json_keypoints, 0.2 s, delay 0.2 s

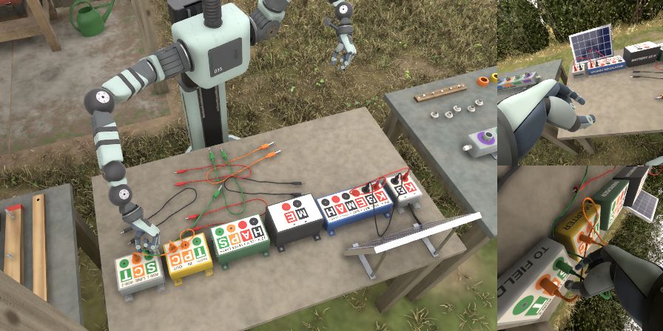R 558 -574 97, 49 -53 -69, 55 80 -22, 15, tips 13 20 104, 13 58 105, 5 37 62, -8 34 55. L 346 374 252, 6 -54 -84, -99 -12 0, 14, tips 13 -20 104, 13 -58 105, 6 -37 62, -9 -34 55. Base. Camera 1144 -575 1238, -49 32 -81, 56 83 0
{"right": {"points": [499.3, -510.6, 180.1, 548.6, -588.2, 101.0, 567.9, -560.2, 93.3], "thumb": [13.0, 20.0, 104.3], "index": [13.1, 58.3, 105.3], "middle": [5.1, 36.6, 61.9], "ring": [-8.2, 33.7, 55.5]}, "left": {"points": [338.2, 438.5, 352.7, 328.8, 371.7, 252.0, 363.0, 375.9, 251.8], "thumb": [12.7, -20.5, 104.4], "index": [13.1, -58.3, 105.4], "middle": [5.5, -36.8, 62.1], "ring": [-8.6, -33.7, 55.1]}, "base": [0.0, 0.0, 0.000]}

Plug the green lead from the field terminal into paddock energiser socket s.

{"right": {"points": [483.7, -478.6, 219.1, 524.9, -553.9, 133.4, 544.9, -526.1, 125.8], "thumb": [12.9, 19.6, 104.1], "index": [13.0, 58.0, 105.3], "middle": [5.0, 36.7, 62.1], "ring": [-8.2, 33.3, 55.1]}, "left": {"points": [338.0, 438.4, 352.8, 328.8, 371.5, 252.1, 362.5, 375.7, 252.0], "thumb": [12.7, -20.6, 104.4], "index": [13.0, -58.1, 105.4], "middle": [4.7, -36.7, 61.8], "ring": [-8.7, -33.7, 55.2]}, "base": [0.1, 0.2, 0.000]}
